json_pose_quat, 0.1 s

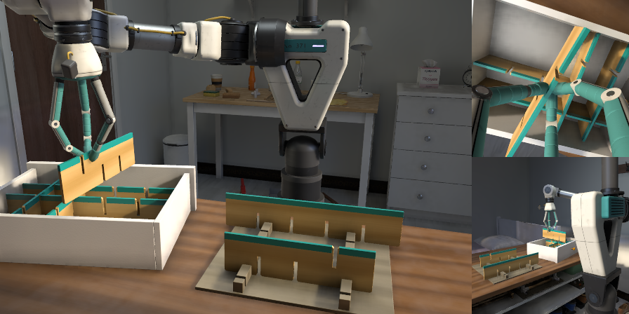R 589 -338 172, -5 -1 -100, -8 -100 1, 0, tips 0 -8 198, 4 3 198, -2 3 199. Camera 1285 118 409, -93 -24 -29, -25 97 0
{"arm": {"position": [0.589, -0.338, 0.172], "rotation": [0.006, 0.999, -0.039, -0.025], "gripper": 0.000, "thumb": [0.000, -0.008, 0.198], "index": [0.004, 0.003, 0.198], "middle": [-0.002, 0.003, 0.199]}}

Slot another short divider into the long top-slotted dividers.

{"arm": {"position": [0.589, -0.337, 0.150], "rotation": [0.014, 0.999, -0.017, -0.023], "gripper": 0.040, "thumb": [0.000, 0.017, 0.187], "index": [-0.027, -0.016, 0.180], "middle": [0.028, -0.016, 0.180]}}
